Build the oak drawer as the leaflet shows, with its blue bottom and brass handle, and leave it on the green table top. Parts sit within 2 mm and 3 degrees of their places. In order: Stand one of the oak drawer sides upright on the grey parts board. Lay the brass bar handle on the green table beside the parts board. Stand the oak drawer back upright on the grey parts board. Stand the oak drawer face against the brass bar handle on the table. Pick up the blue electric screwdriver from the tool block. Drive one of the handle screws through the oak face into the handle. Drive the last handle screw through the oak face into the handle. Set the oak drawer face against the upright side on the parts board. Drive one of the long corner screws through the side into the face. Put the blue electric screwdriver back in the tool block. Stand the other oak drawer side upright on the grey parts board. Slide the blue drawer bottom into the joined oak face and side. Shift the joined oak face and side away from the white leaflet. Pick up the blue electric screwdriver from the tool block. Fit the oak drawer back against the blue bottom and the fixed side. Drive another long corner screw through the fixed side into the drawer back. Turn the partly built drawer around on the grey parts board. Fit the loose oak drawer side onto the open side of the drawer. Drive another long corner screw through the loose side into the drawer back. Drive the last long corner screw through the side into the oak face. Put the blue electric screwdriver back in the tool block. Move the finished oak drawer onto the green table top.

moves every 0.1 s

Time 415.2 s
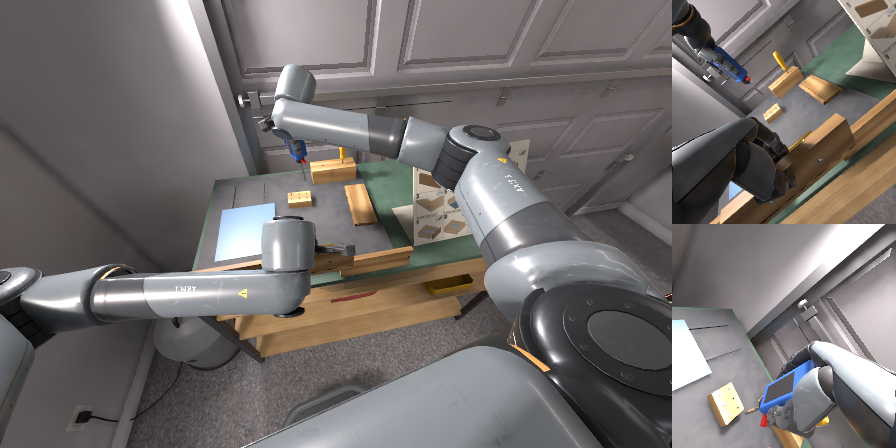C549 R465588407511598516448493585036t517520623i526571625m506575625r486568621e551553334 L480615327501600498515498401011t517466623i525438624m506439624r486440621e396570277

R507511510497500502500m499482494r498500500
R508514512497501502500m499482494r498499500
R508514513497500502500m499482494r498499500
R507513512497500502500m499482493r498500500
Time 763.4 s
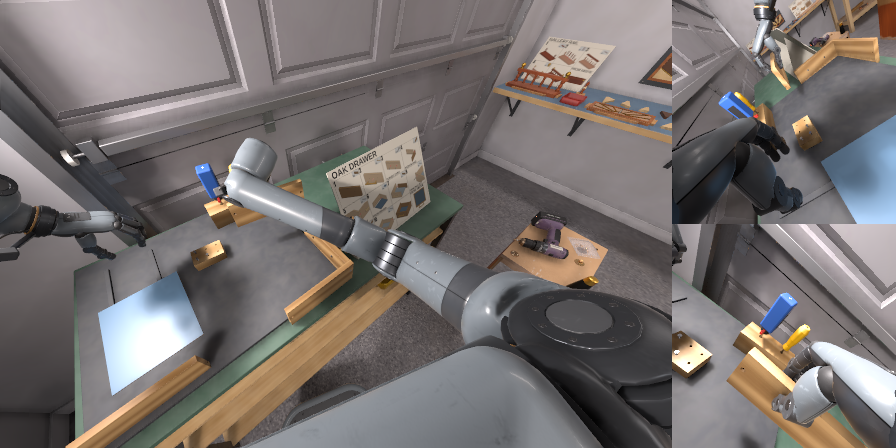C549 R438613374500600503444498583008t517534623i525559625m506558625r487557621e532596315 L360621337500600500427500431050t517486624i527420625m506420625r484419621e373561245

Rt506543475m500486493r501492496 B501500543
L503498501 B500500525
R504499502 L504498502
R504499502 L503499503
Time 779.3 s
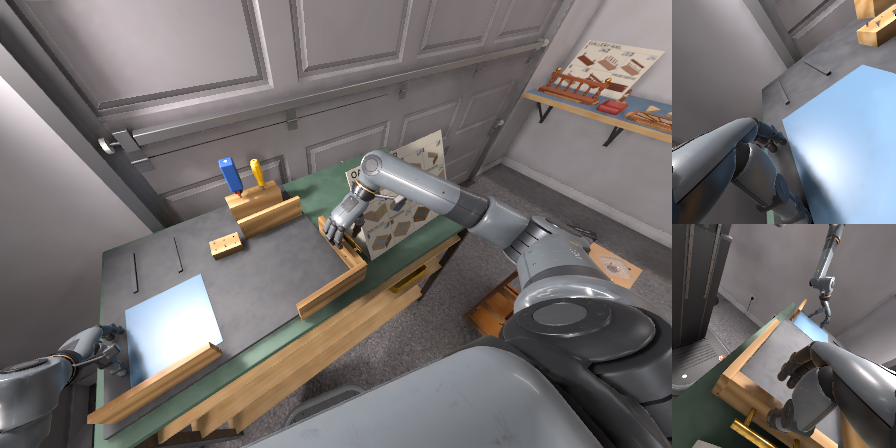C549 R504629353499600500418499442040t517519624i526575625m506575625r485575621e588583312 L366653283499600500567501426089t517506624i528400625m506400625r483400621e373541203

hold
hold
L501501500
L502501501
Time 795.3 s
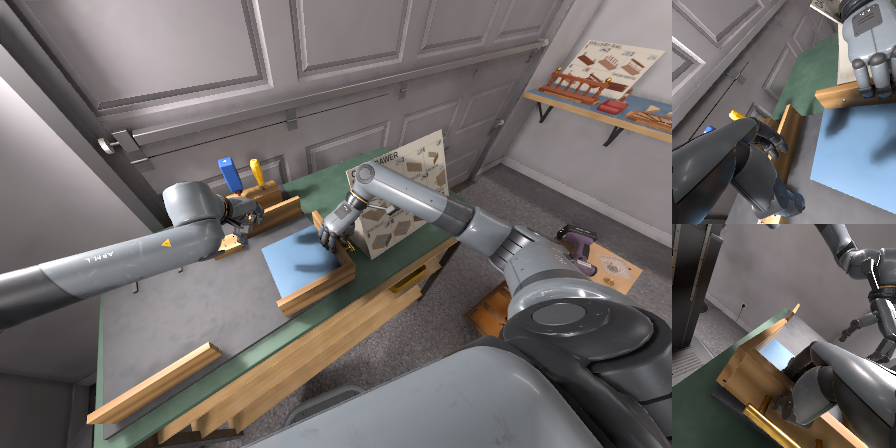C549 R496635350490599493419488443011t519535622i525562626m506561626r486560621e583589311 L438618349492600502481500402059t517491623i527415624m506415625r484415621e378559258

R472499488t506541476i497468484m500485492
R472498487500501501500 L500499499
R474498488
R476499489500501500500
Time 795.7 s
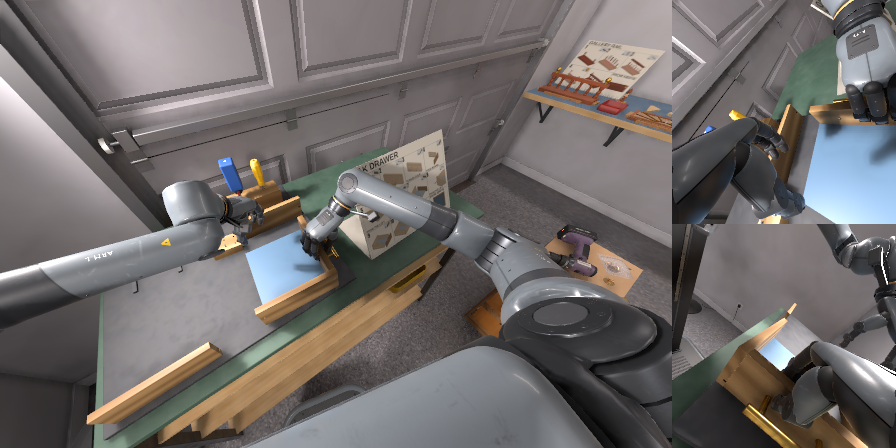C549 R484636346489599493418487444011t519534623i525562626m506561625r486560621e578591313 L438618350492600501481500402059t517491623i527415624m506415625r484415621e378559258

R481501491501501500500
R488502495502500499500
R494503497503500497500
R498503498503500496500
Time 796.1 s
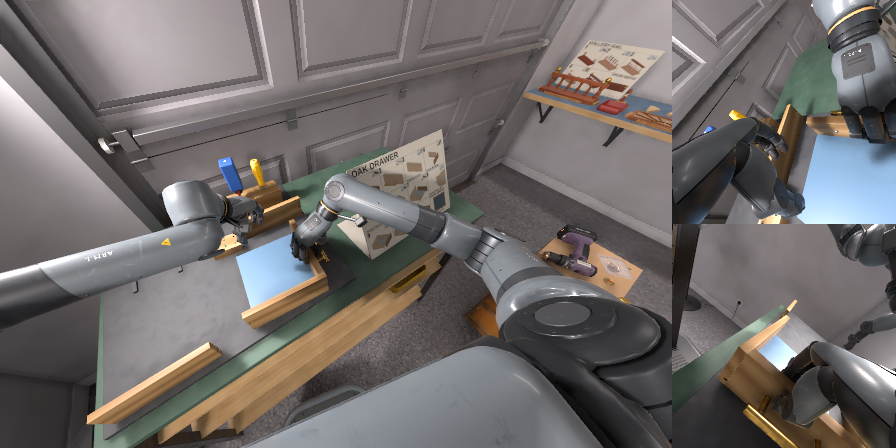C549 R478637343493600495417491445011t519534623i525562626m506561625r486560621e574593314 L438618350492600501481500402059t517491623i527415624m506415625r484415621e378559258

R500503499504500496500
R500501499503500496500
R500500499502500497500
hold
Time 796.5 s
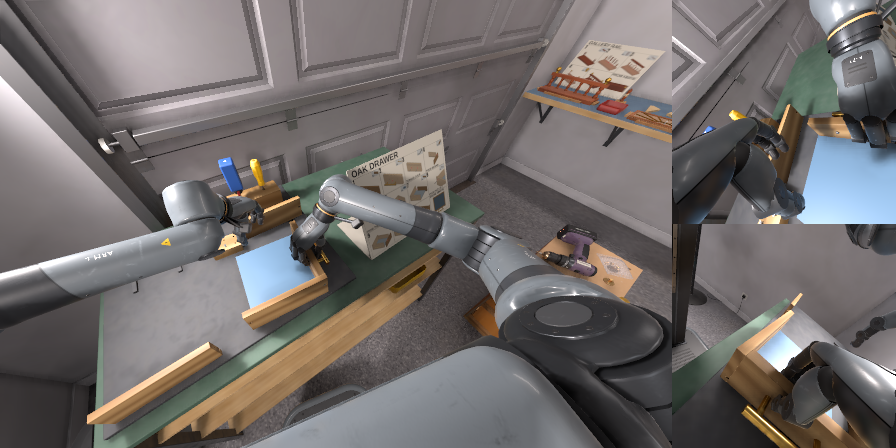C549 R478639343498600499417498444011t519533623i525561625m506560625r486559620e573592315 L438618350492600501481500402059t517491623i527415624m506415625r484415621e378559258

hold
R500501500t504540479i498473487m500488495r500495498
Rt501519493i499487496m500494498r500498499
Rt500499500i500501500m500501500r500501500
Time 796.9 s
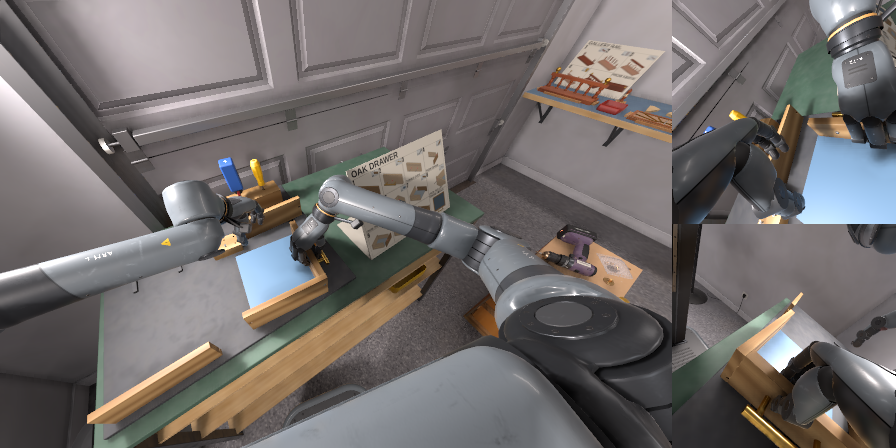C549 R478639343498600499417498444012t519532623i525561625m506560625r486559620e573592315 L438618350492600502481500402059t517491623i527415624m506415625r484415621e378559258

hold
Rt500499500i500502500m500502500r500502500
R501500500t500499500i500502500m500502500r500502500
Rt500497500i500503500m500504500r500504500
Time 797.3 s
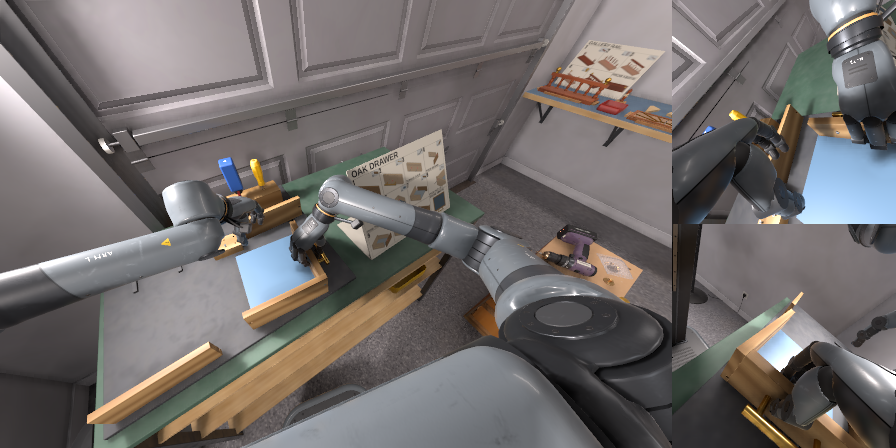C549 R478639343498600499417498444017t519530623i525565626m506563625r486561620e573592315 L438618350492600501481500402059t517491623i527415624m506415625r484415621e378559258

Rt499491500i501508499m500509500r499509500
Rt499493500i501507499m500507500
Rt499496500i500504499m500504500
R500500500t499500500r500502501
Ri500499500
hold
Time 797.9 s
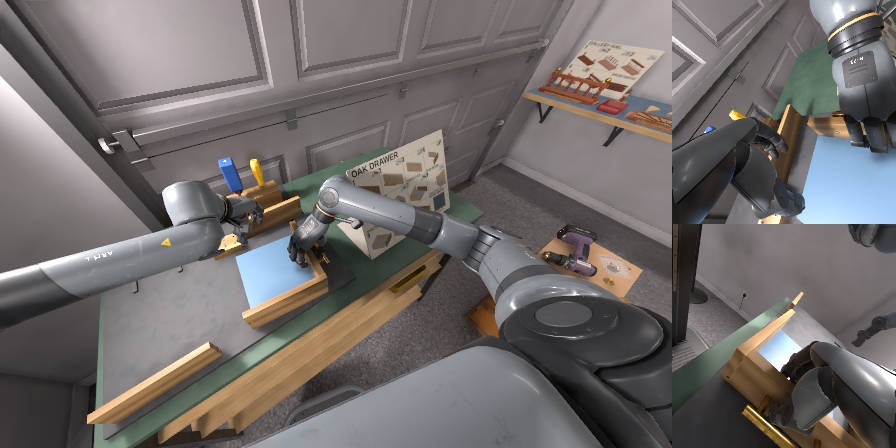C549 R478639343498600499417498444031t517523624i526571624m506570625r485570621e573592315 L438618350492600501481500402059t517491623i527415624m506415625r484415621e378559258

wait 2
R500499500
R500498500
R500493500
R500488500
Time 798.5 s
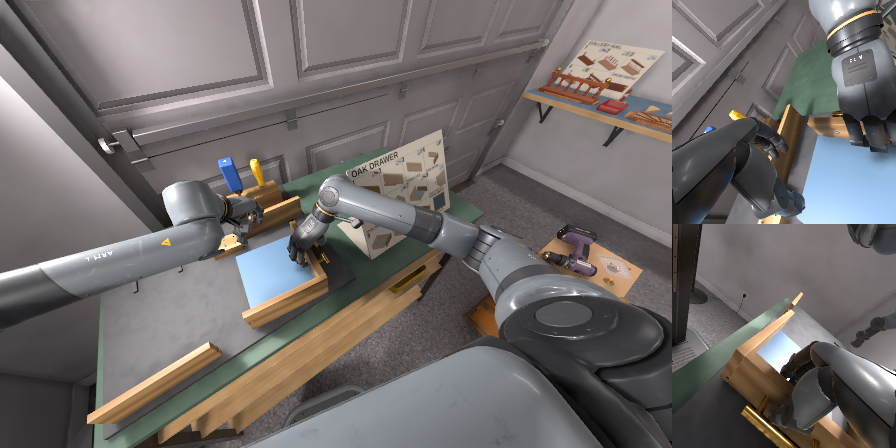C549 R478638343498600499417498444030t517524624i526570625m506570625r485570621e573592315 L438618350492600501481500402059t517491623i527415624m506415625r484415621e378559258

R500483500
R500480500
R500481500
R500485499
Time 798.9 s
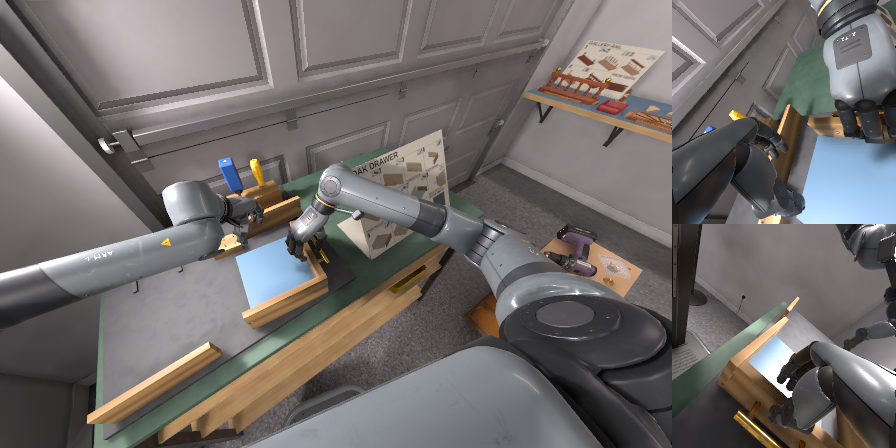C549 R478630343498600500417498444030t517524624i526570625m506570625r485570621e574589317 L438618350492600501481500402059t517491623i527415624m506415625r484415621e378559258

R500492500
hold
R500500500
hold
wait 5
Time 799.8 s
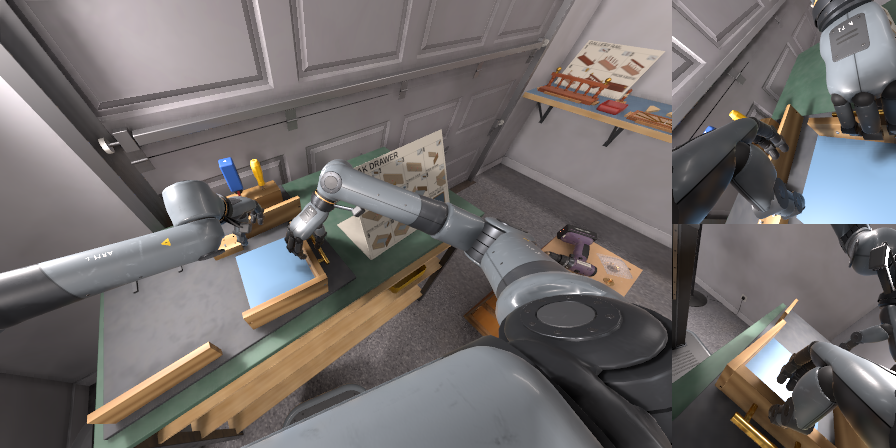C549 R478628343498600499417498444030t517524624i526570625m506570625r485570621e574589317 L438618350492600501481500402059t517491623i527415624m506415625r484415621e378559258

R500499501500501499500t500499500r500501500 Lt499498500i500501500
R501497504500505500500t500494500i501506500m500506500r499507500 L499501503498502500500t499494500i499506500m500505500r501506500
R502493508500509500500t500488500i501512500m500512500r499512500e507494500 L498502508496505500500r501510500
R504488515500516500500t500484500i502516500m500516500r499515500 L497503514494509499500t500495500i500505500m500505500r500505500
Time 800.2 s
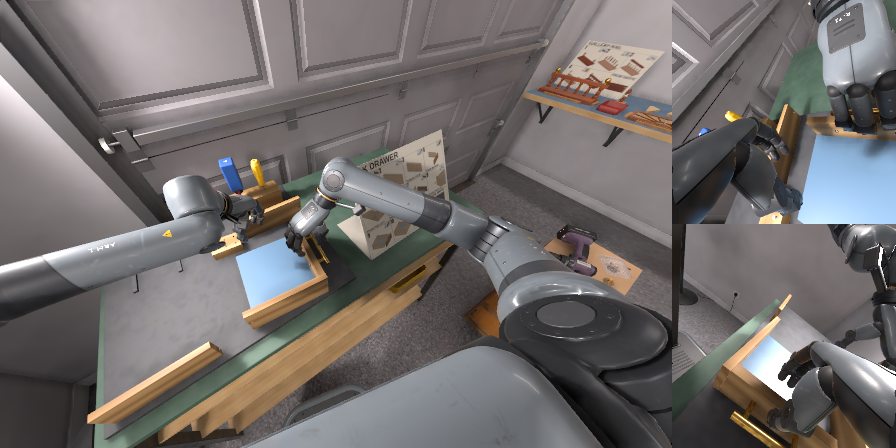C549 R479626346499600500412499452046t517516624i526579625m506579625r485579621e575588317 L438619352492600498476496403050t516486623i527421624m506420625r485422621e379558260

R505483522501522500500t500487500i501512500m500512500r499512500 L495503519493512499500t500496500i500505500m500505500r500505500
R506480526501527500500 L494503523493515498500t500496500m500505500
R506478528500530500500 L493502525494516497500t500501500i500500501m500501500
R506477529500531500500 L493501526497516497500t500498500i500501500m500501500
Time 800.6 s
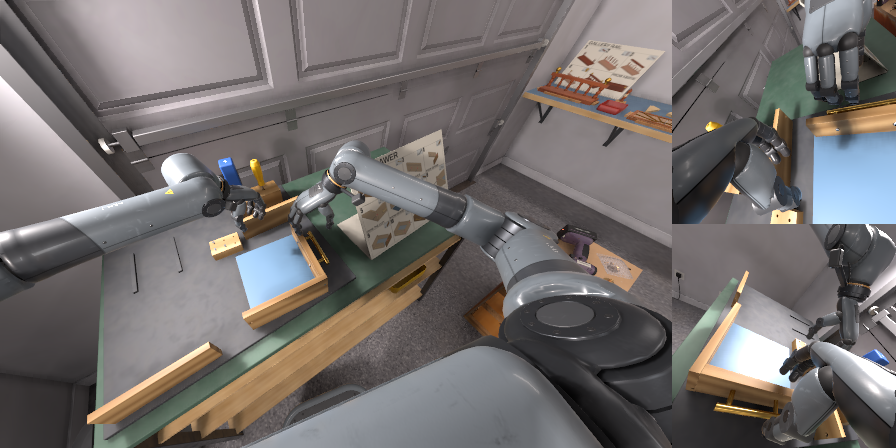C549 R481617357499600500400499492066t517506624i527588625m506588625r484588621e580584316 L435620362494599490456488411044t517484623i526423625m506424625r485425621e383556267

R506478529501531500500 L493501526500516497500t500499500m500501500
R506477528501531500500 L493502524503517496500t500498500i500502500
R506477528501530500500 L494502523505517496500t500498500i500502500
R506477528501530500500 L494503519506514497500t500499500i500501500
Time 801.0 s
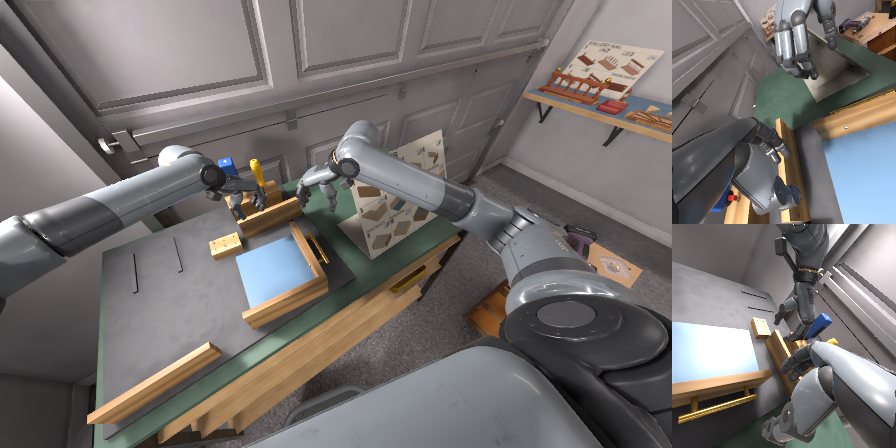C549 R484608369499600501407499536066t517505624i527588625m506588625r484588621e582582317 L432621372498600495435495424040t517482623i526425625m506425625r485425621e389559274

R506478529501531500500 L495503515505511497500
R506477529501531500500 L497502509504508498500i500499500
R506477528500531500500 L499501505502505500500
R507477529500532500500 L499501502501502500500
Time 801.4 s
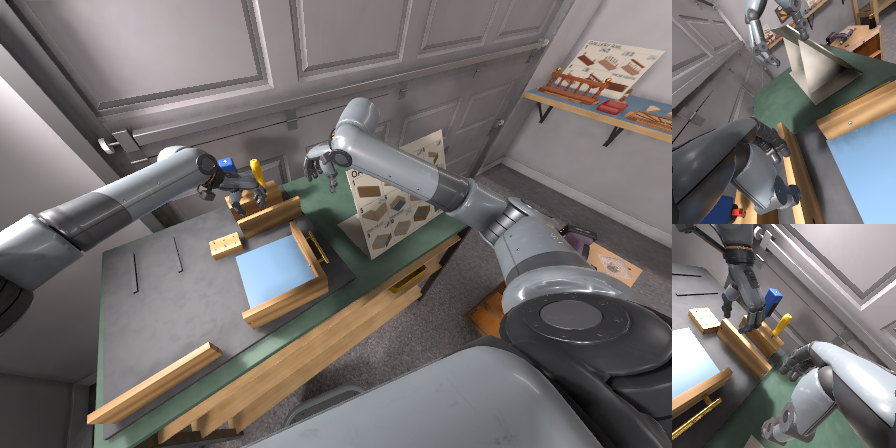C549 R486599380499600501429499570066t517505624i527588625m506588625r484588621e579579320 L431622376500600499428500431040t517482623i526425625m506425625r485425621e392561276

R507477529501532500500
R506478528501530500500
R505481524501526499500
R504486518501520499500
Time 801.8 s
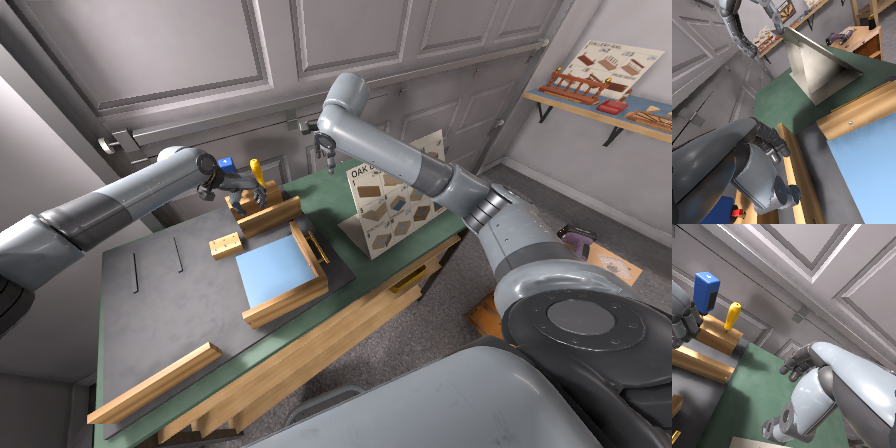C549 R489589393500600501469499595066t517505624i527588625m506588625r484588621e571575325 L431622376500600500427500431040t517482623i526425625m506425625r485425621e392562276

R502490512500513499500
R501495506500506500500
hold
hold
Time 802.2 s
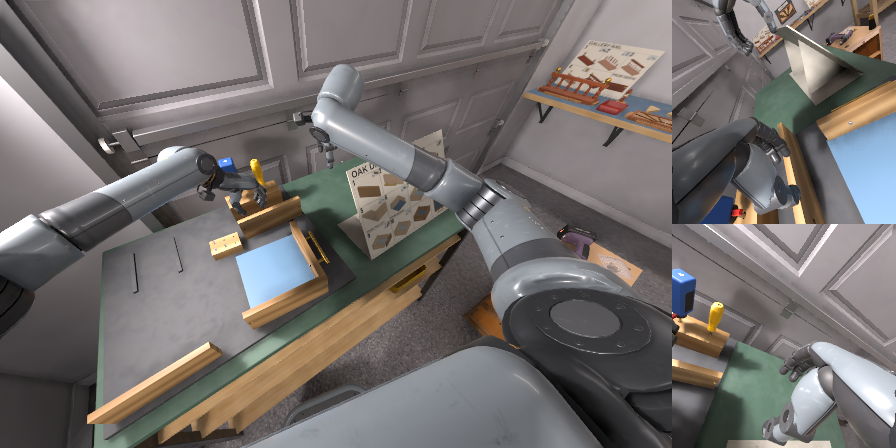C549 R490587396500600501477499597066t517505624i527588625m506588625r484588621e568574327 L431622376500600500427500431040t517482623i526425625m506425625r485425621e392562276

hold
B500500504
B500500516
B500500533
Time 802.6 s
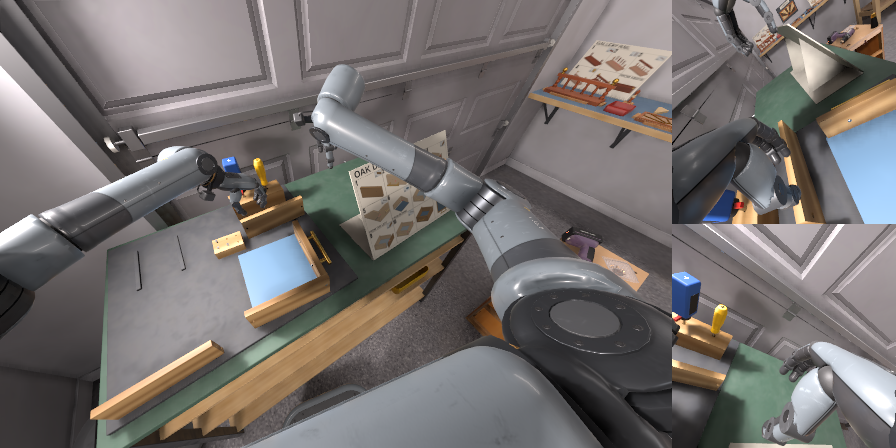C549 R490588396500600501477499597066t517505624i527588625m506588625r484588621e567574327 L431622376500600500427500431040t517482623i526425625m506425625r485425621e391562276

R497499499 L497500499 B500500550
L495500498 B499500561
B499500568
R498500498 B499500570
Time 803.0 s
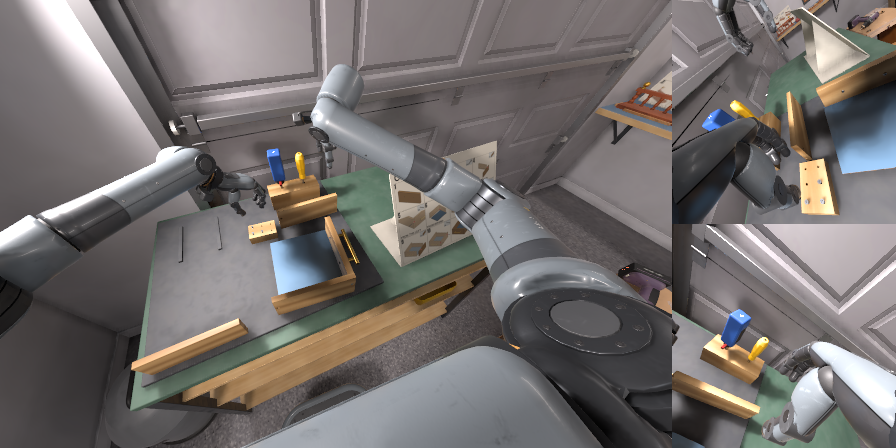C549 R489587396500600501477499597066t517505624i527588625m506588625r484588621e571574325 L431622376500600500427500431040t517482623i526425625m506425625r485425621e393562279

L501499499 B500500567
R501500500 B500500559
B500500547
R502500500 B500500532
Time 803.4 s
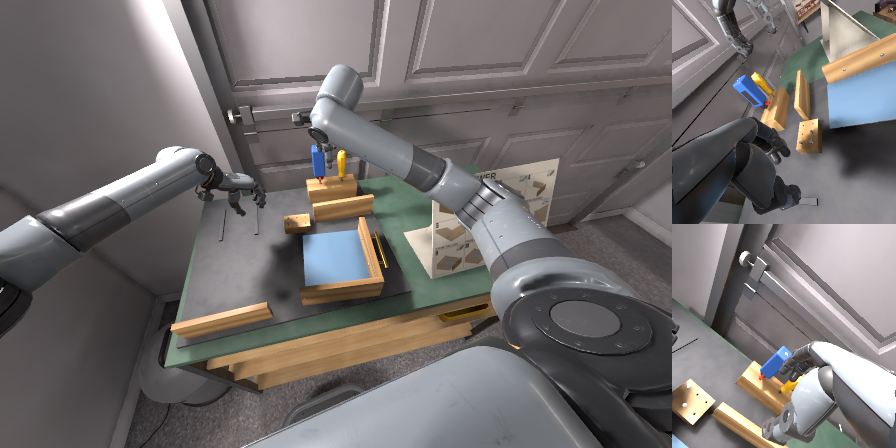C549 R489588396500600501477499597066t517505624i527588625m506588625r484588621e569574326 L431622376500600500427500431040t517482623i526425625m506425625r485425621e393562277

L502499500 B500500515
R504499500 L504499501
R504500501
hold
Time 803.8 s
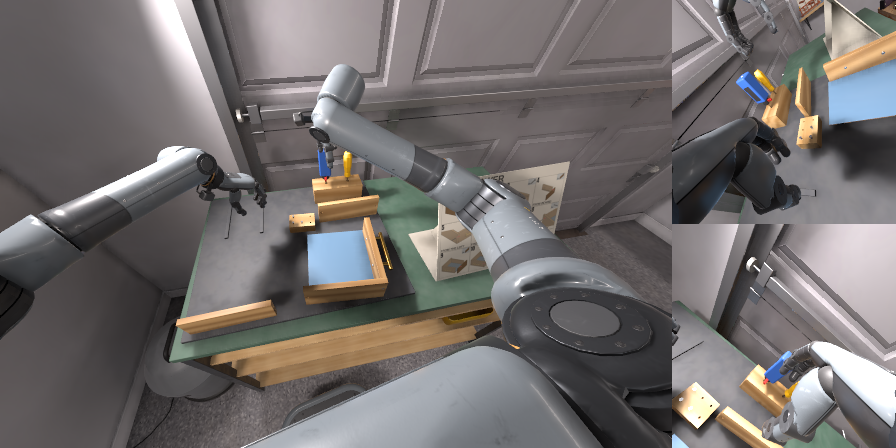C549 R490587396500600501477499597066t517505624i527588625m506588625r484588621e567574327 L431622376500600500427500431040t517482623i526425625m506425625r485425621e391562276

hold
hold
hold
hold
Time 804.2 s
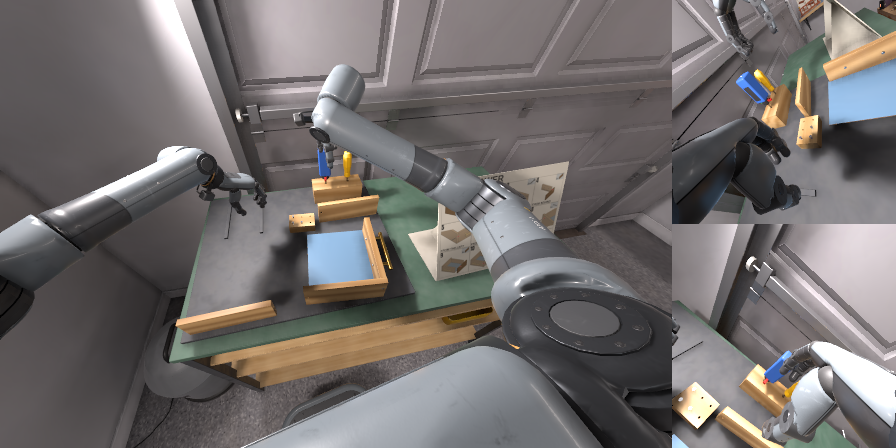C549 R490587396500600501477499597066t517505624i527588625m506588625r484588621e568574327 L431622376500600500427500431040t517482623i526425625m506425625r485425621e392562276

hold
R499500506 L501502500
R497501513 L500505500
R495502523 L500510500
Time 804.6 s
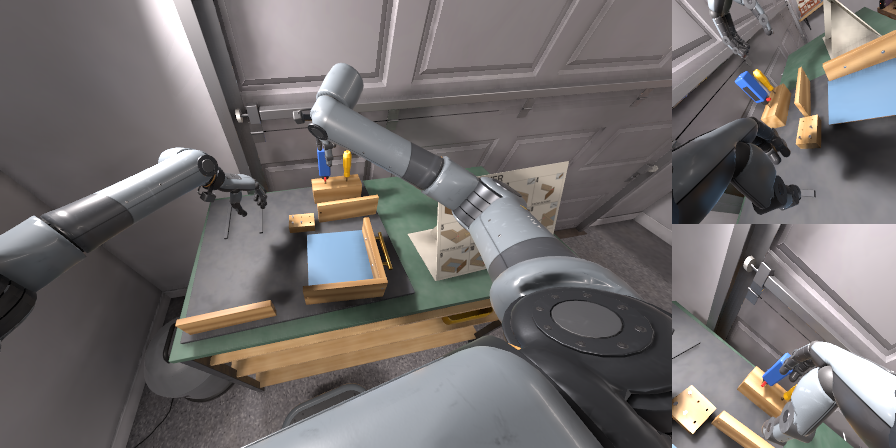C549 R489588400500600501477499597066t517505624i527588625m506588625r484588621e566574328 L431623376500600500427500431040t517482623i526425625m506425625r485425621e392562276

R495503533 L500513500
R493503541 L500516501
R493503544 L501517501
R493504541 L501517500
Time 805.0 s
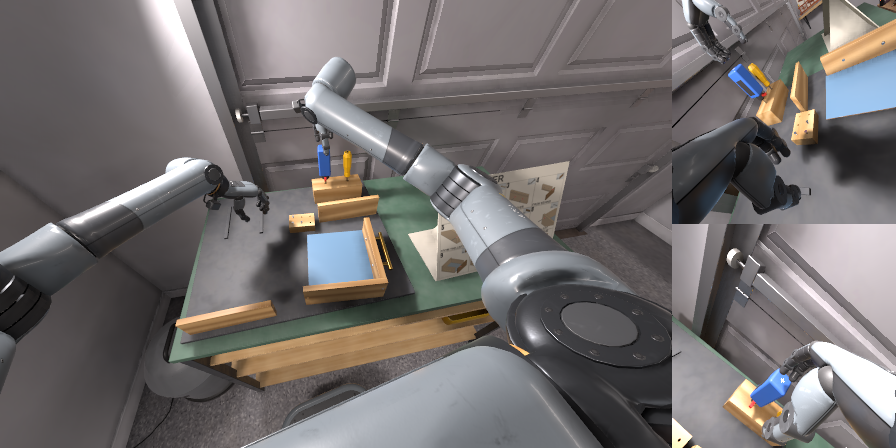C549 R486589417500600500477500597066t517505624i527588625m506588625r484588621e555569331 L432630376500600500427500431040t517482623i526425625m506425625r485425621e393565277

R494505536501501500500 L501515500
R496507527 L501510500
R497509518 L500506500
R499508510 L500503500
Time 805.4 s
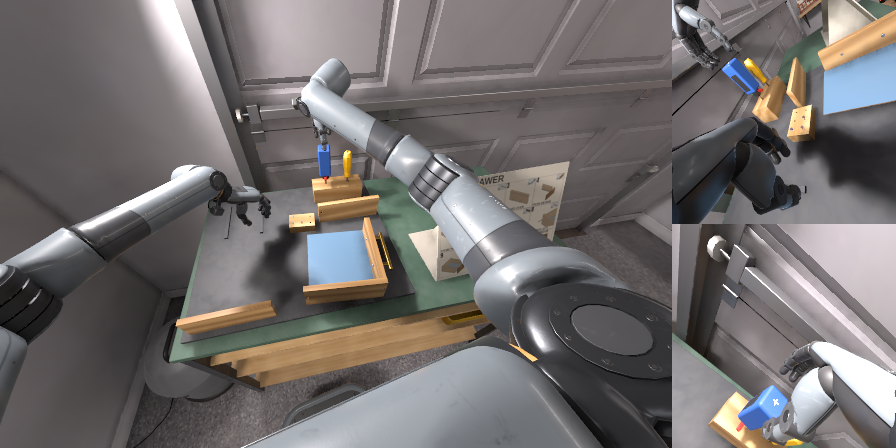C549 R484593427500600500477500597066t517505624i527588625m506588625r484588621e544565333 L432634376500600500427500431040t517482623i526425625m506425625r485425621e395568277

R500507504
hold
hold
hold
hold
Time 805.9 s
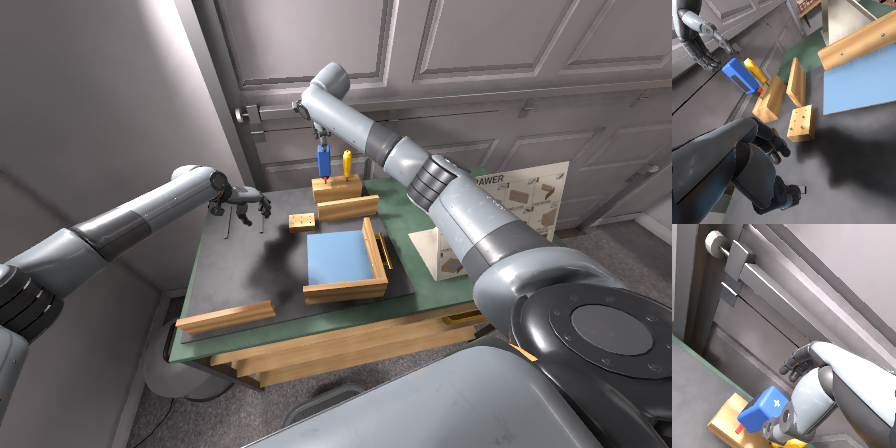C549 R484594428500600501477499597066t517505624i527588625m506588625r484588621e543565333 L432634376500600500427500431040t517482623i526425625m506425625r485425621e395568277

hold
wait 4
R501503498501501500500
R502506497501502501500
R502512497501503501500
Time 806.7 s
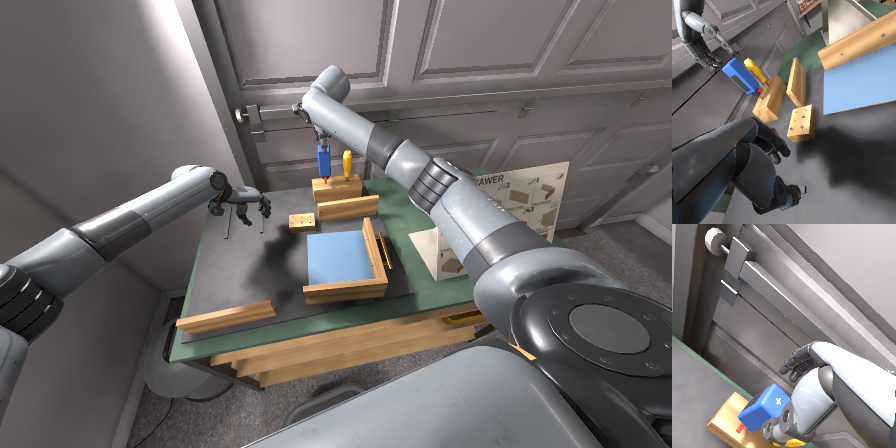C549 R485596427499600502479498598066t517505624i527588625m506588625r484588621e545567332 L432634376500600500427500431040t517482623i526425625m506425625r485425621e395568277

R502517497502504501500
R502525497502503501500
R501529498501502501500
R500528499e502509497
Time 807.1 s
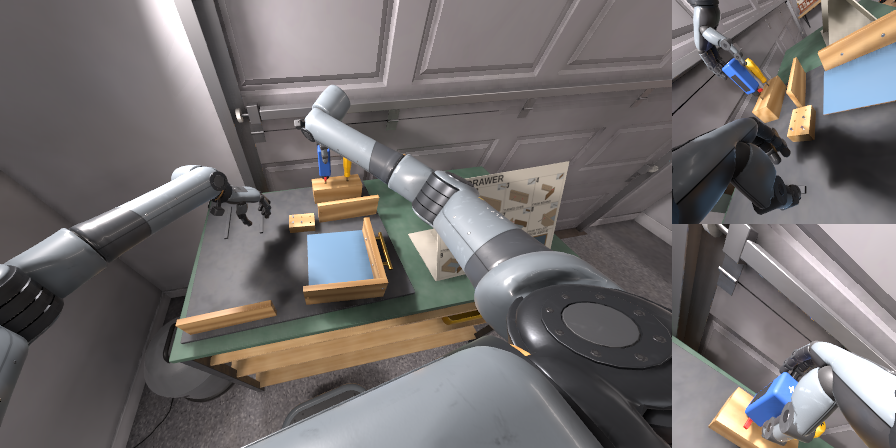C549 R485605426498600504483496599066t517505624i527588625m506588625r484588621e547573331 L432634376500600500427500431040t517482623i526425625m506425625r485425621e395568277

R500524500
R500518501
R500513500
hold
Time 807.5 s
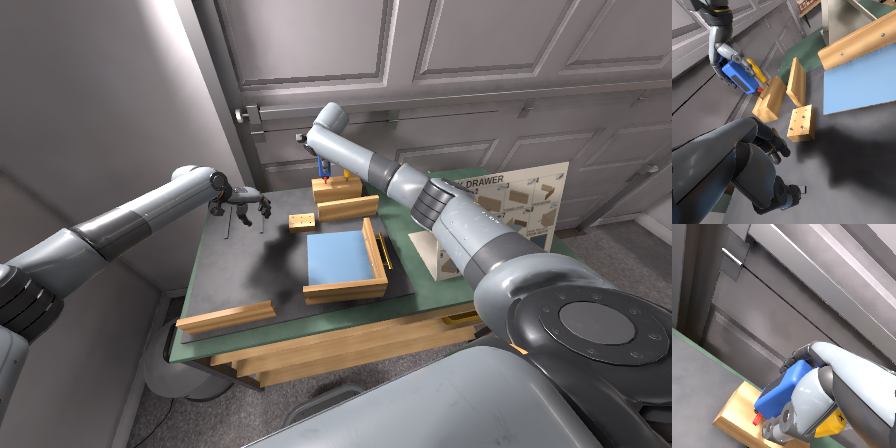C549 R485614426498600504484496599066t517505624i527588625m506588625r484588621e547576330 L432635376500600500427500431040t517482623i526425625m506425625r485425621e395568277

R500502499
R500500500
hold
hold
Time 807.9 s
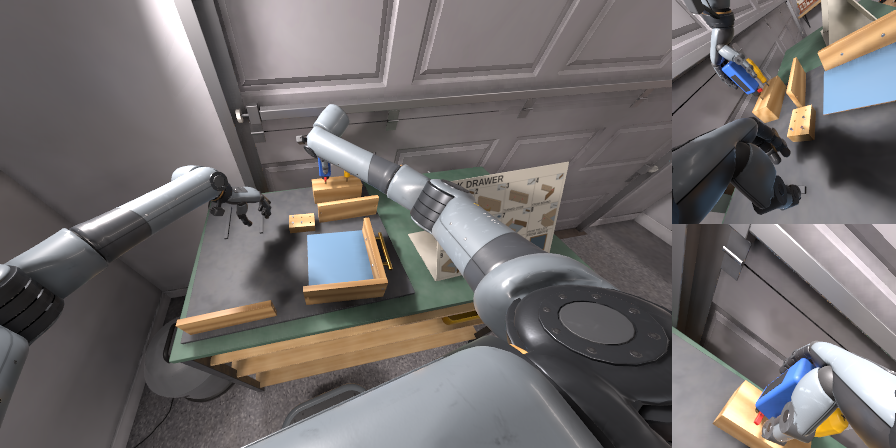C549 R485614426498600504484496599066t517505624i527588625m506588625r484588621e547576330 L432635376500600500427500431040t517482623i526425625m506425625r485425621e395568277

R500502500
R500504500
R500506500
R500506500
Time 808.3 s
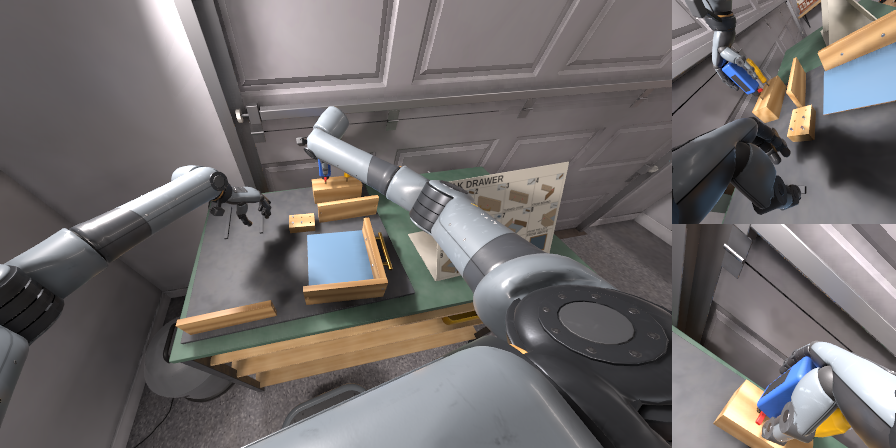C549 R485616427498600504484496599066t517505624i527588625m506588625r484588621e546576330 L432635376500600500427500431040t517482623i526425625m506425625r485425621e395568277

R500506499
R500500500
R501499500
hold
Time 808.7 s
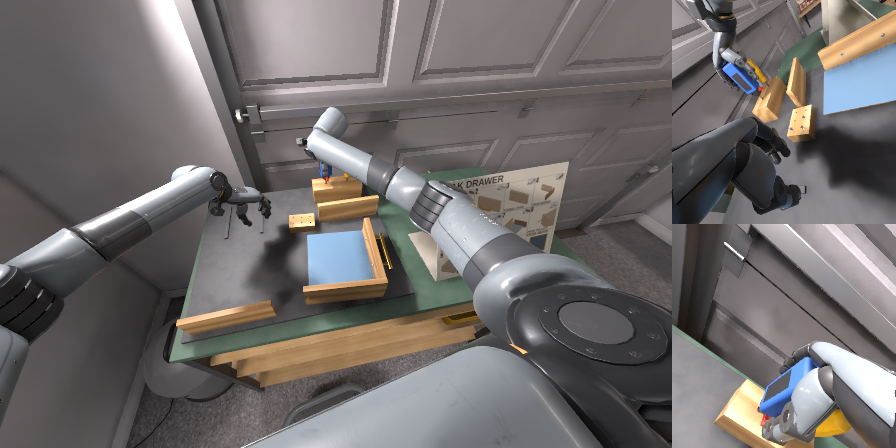C549 R485616427498600504484496599066t517505624i527588625m506588625r484588621e546576330 L432635376500600500427500431040t517482623i526425625m506425625r485425621e395568277

hold
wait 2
Rt500501500i500499500m500499500
Rt500506500i499495500m500495500r500496500
hold
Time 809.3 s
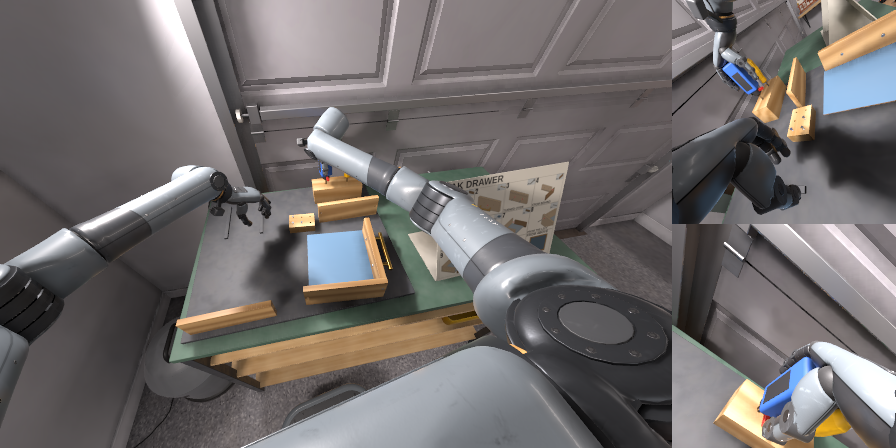C549 R485616427498600504484496599063t517507624i527586625m506586625r484587621e546577329 L432635376500600500427500431040t517482623i526425625m506425625r485425621e395568277

Rt500505500i500495500m500495500r500496500
Rt500504500i500495500m500495500r500495500
R500499499t500504500i500495500m500495500r500495500
Rt500504500i500495500m500494500r500495500
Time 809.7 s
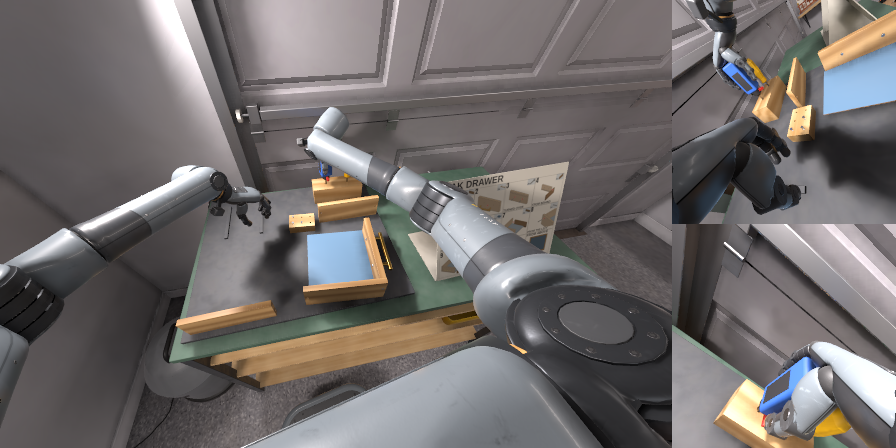C549 R485616427498600504484496599052t517512624i527581625m506581625r484582621e546577329 L432635376500600500427500431040t517482623i526425625m506425625r485425621e395568277

Rt500504500i500495500m500494500r500495500
Rt500504500i500495500m500500499r500495500
Rt500504500i500495500r500495500
R500500499t500504500i500495500r501494500
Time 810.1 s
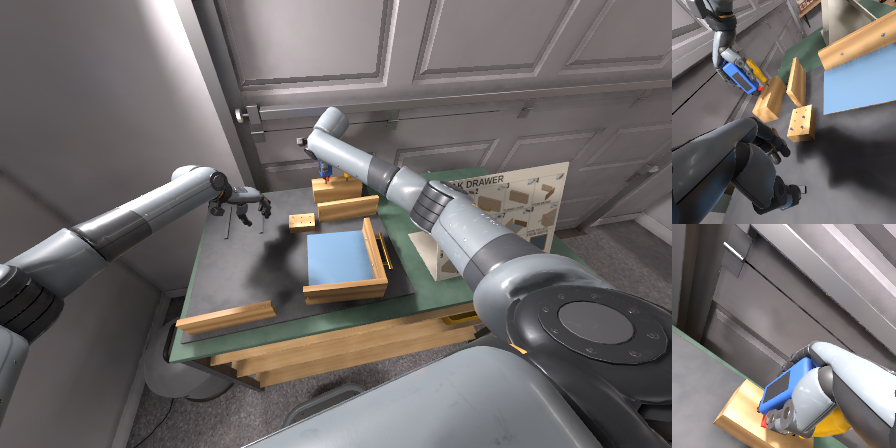C549 R485616426498600504484496599043t517517624i526575625m506579625r485575621e547576329 L432635376500600500427500431040t517482623i526425625m506425625r485425621e395568277

Rt500504500i500501500r501494500
Rt499500500i500501500r501494500
Rt501518496i499488497m500494499r500499500
Rt503535489i498477494m500489498
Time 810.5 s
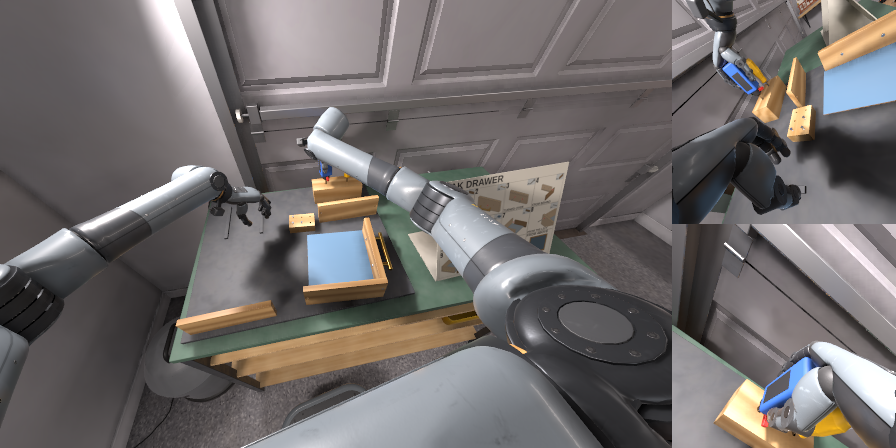C549 R485616426498600504484496599040t517521623i526574625m506579624r485569621e547577329 L432635376500600500427500431040t517482623i526425625m506425625r485425621e395568277

Rt506546480i498471491m500485496
Rt505541483i498474492m500487497
Rt505535487i498476493r500499500
Rt505531489i498477494m500488497
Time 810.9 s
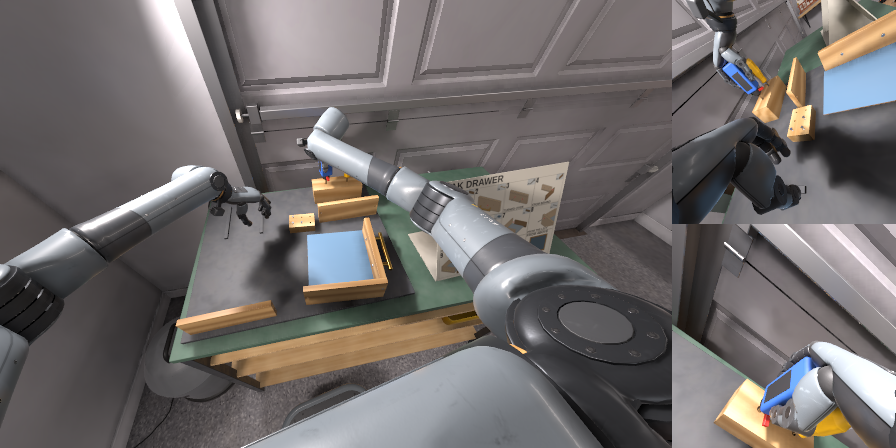C549 R485616426498600504484496599036t515523623i526574624m506578624r485570621e547577329 L432635376500600500427500431040t517482623i526425625m506425625r485425621e395568277

hold
Rt506532489
hold
hold
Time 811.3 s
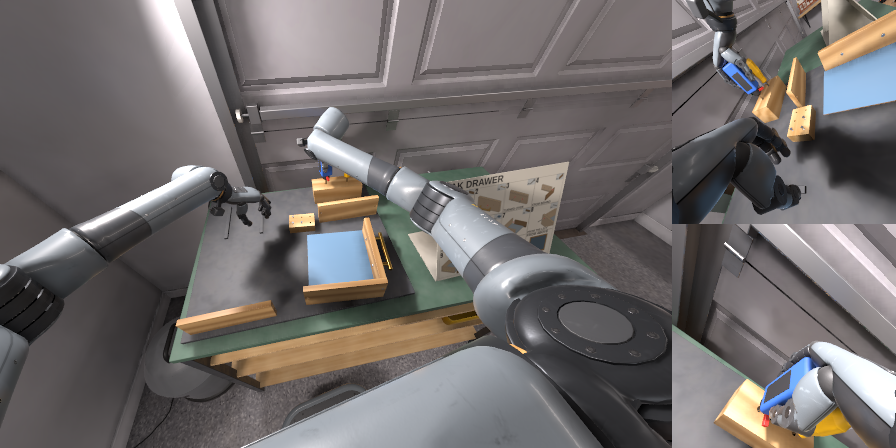C549 R485616426498600504484496599037t516523623i526574625m506578624r485569621e547577329 L432635376500600500427500431040t517482623i526425625m506425625r485425621e395568277

R500499500
R500498500500500499500
R499495501499500499500
R498492501498500498500
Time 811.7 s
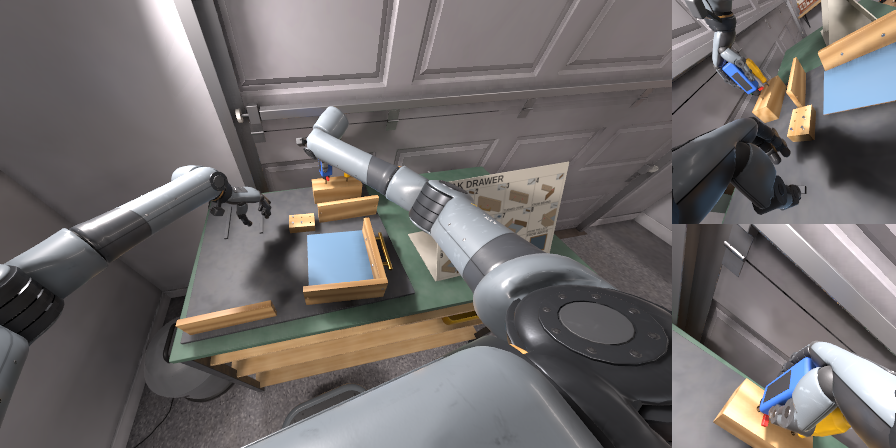C549 R485616426499600503484497599037t516523623i526574625m506578624r485569621e546576330 L432635376500600500427500431040t517482623i526425625m506425625r485425621e395568277

R498487501498500498500t506537486i498475493m500486497
R498483500t507541482i498472491m500485496
R498475500499500499500t507545479i497470489m500484495
R499470500
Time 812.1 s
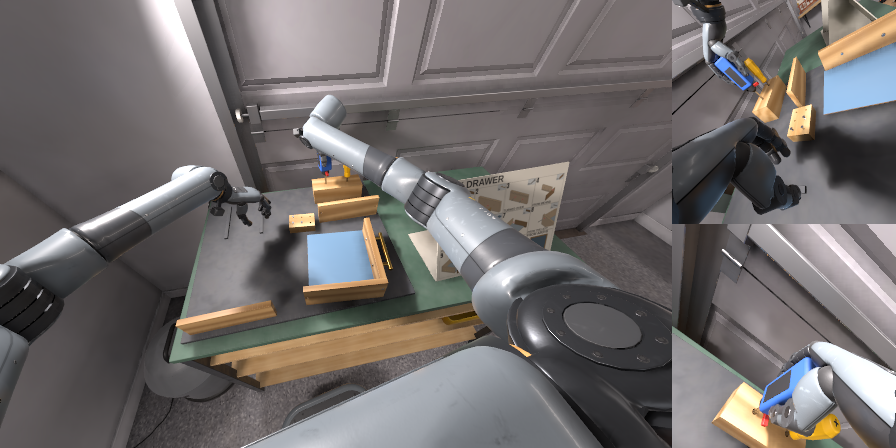C549 R484609427501600501484500599036t516523623i526574625m506578624r485569621e543572331 L432635376500600500427500431040t517482623i526425625m506425625r485425621e395568277

R497467496500500499500
R493468489500499498500i497470490
R486472479501496497500
R480478469501493496500
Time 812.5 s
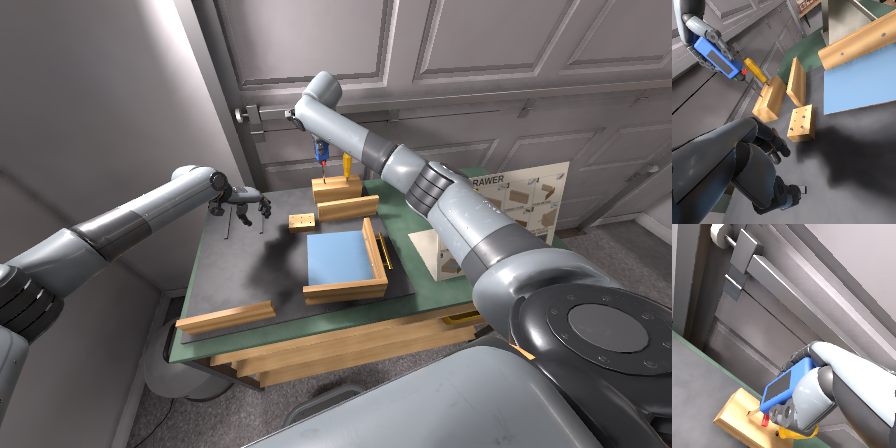C549 R481597423504600501481499598036t516523623i526574625m506578624r485569621e544568332 L432635376500600500427500431040t517482623i526425625m506425625r485425621e395568277

R476487459500491496500
R474493452499489497500e512507497
R476499448499487500500e517511496
R480502447498486502500
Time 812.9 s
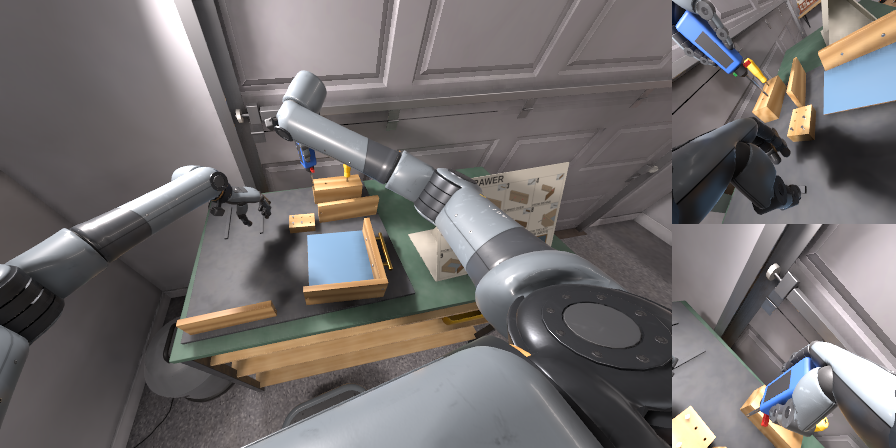C549 R471593404507600503466499594036t516523623i526574625m506578624r485569621e549572331 L432635376500600500427500431040t517482623i526425625m506425625r485425621e395568277

R484508449497486504500
R487511457497488504500
R491514469498491503500
R494515480498494502500
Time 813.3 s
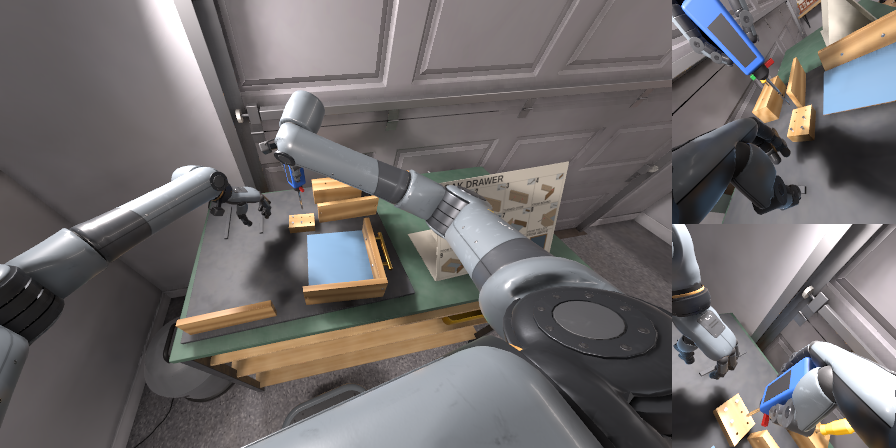C549 R466597387502600501451500587036t516523623i526574625m506578624r485569621e555579328 L432635376500600500427500431040t517482623i526425625m506425625r485425621e395568277

R497514489
R498510496499499501500
R499505499
hold
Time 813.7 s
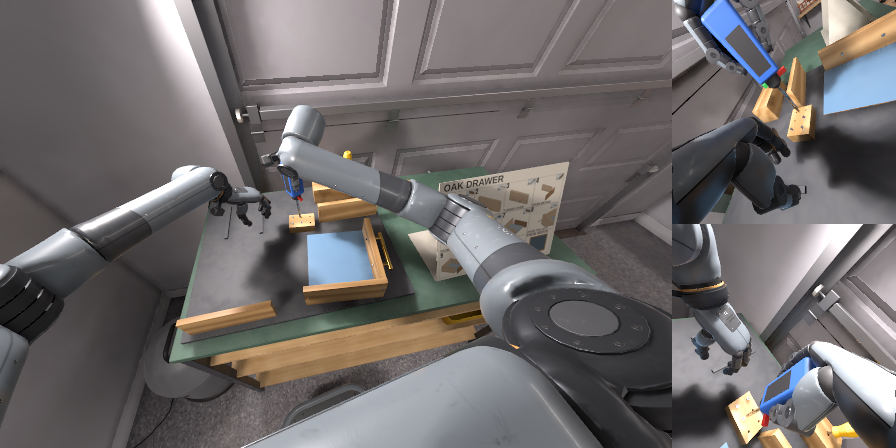C549 R464602383500600500448500585036t516523623i526574625m506578624r485569621e556582326 L432635376500600500427500431040t517482623i526425625m506425625r485425621e395568277

hold
hold
hold
Rt509544479
hold
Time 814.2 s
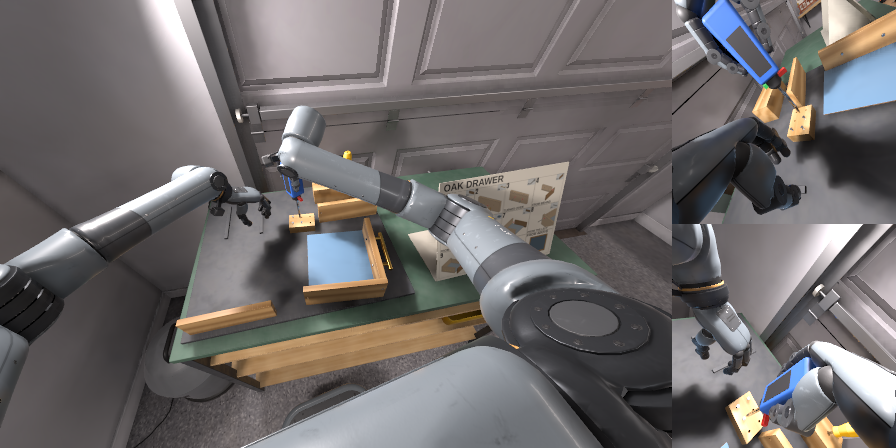C549 R464602383500600500448500585036t517523623i526574625m506578624r485569621e556582326 L432635376500600500427500431040t517482623i526425625m506425625r485425621e395568277

hold
hold
R501502500
R502505500
